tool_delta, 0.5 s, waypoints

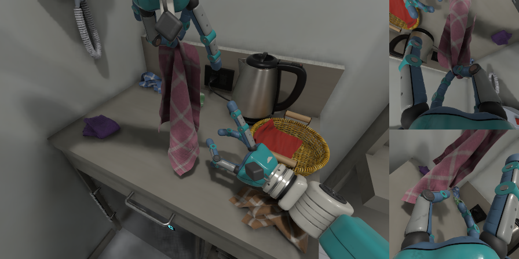R 48 277 286, -73 -11 68, 68 -1 73, 24, tips 0 -19 123, 96 0 108, 0 19 123, -91 0 113. L -29 82 305, 3 84 54, -61 44 -65, 0, tips 0 7 120, 76 0 122, 0 -6 119, -75 0 121. Base. Head 13 41. Camera 532, 0 66 75, 100 0 0

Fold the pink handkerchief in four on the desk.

R501498515500500500499t500500500i501500500m500500500r496500496 L500500500t500490494i500500500m500516490r500500500 B500500500 E501500
